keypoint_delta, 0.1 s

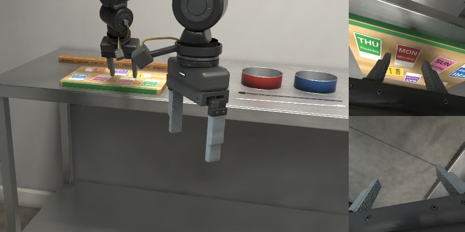R 40 267 635, 0 100 0, -45 0 89, 110. L -145 347 1339, 5 90 43, -99 0 13, 61. Base. Camera 400, 1 34 94, 100 -4 0

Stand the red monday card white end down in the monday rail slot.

R500500500 L500513501 B500500500
